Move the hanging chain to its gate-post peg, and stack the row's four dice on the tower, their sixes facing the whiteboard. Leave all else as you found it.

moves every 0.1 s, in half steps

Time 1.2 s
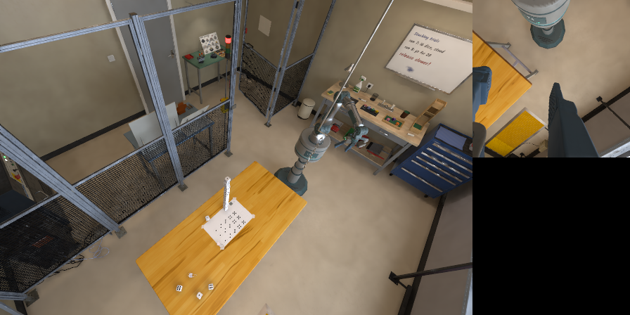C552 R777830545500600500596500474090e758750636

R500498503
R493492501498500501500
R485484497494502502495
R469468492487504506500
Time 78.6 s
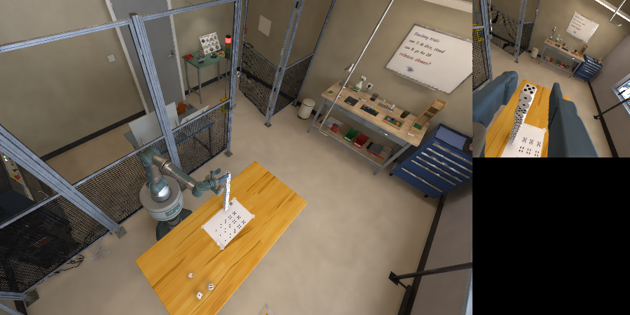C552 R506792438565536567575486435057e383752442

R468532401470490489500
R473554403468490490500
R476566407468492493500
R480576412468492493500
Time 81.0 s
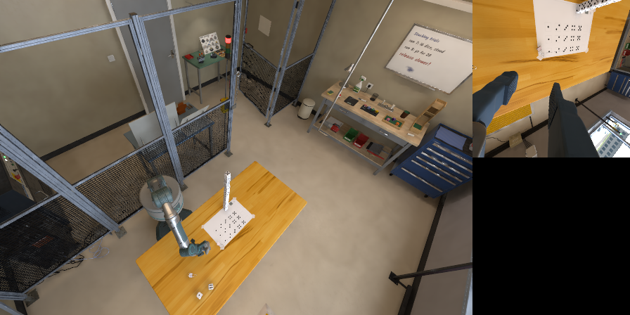C552 R480895341547585524576447537057e408781389

R472588432472480500500
R473588431472482500500
R472586430472482500500
R473586428469482500500
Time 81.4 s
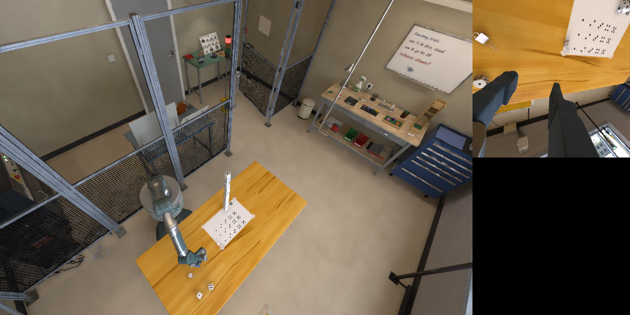C552 R474914326545588514570456557057e409792379

R472586427470482502500
R473584428470482502500
R472582424470484502500
R472582424470484502500
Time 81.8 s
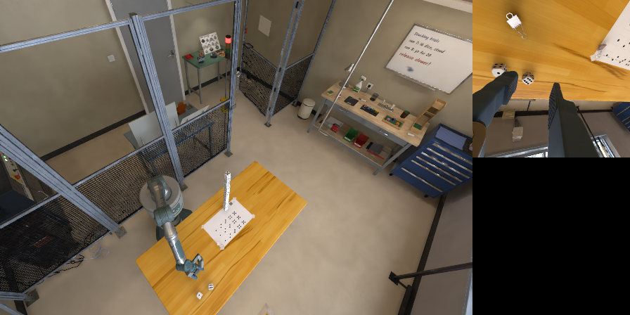C552 R469932310543590502561470573058e410805370

R471580422470486502500
R471578420470486502500
R471574420469488503500
R471570422470490505500
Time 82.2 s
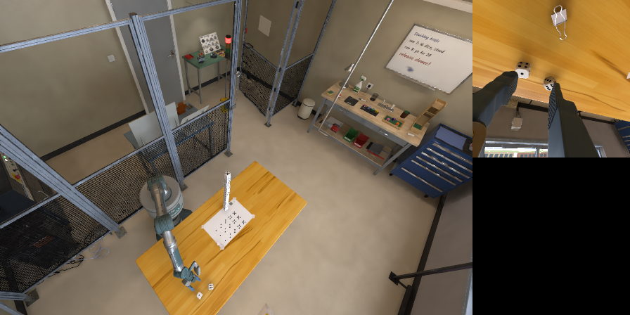C552 R463948293542590488554486583058e408820362

R475560430471494503500
R479544444479496502500
R485526460484498500500
R492512478490500501500
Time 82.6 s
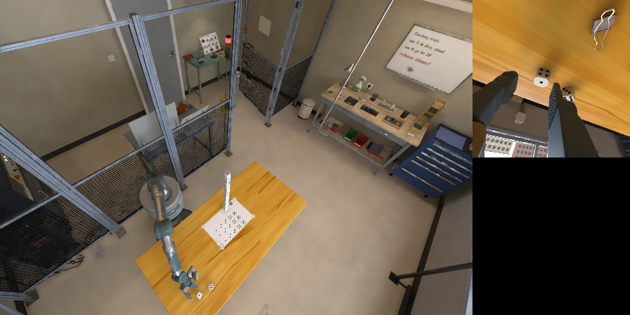C552 R459957282541588478551498586058e407831358

hold
hold
hold
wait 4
R501496507
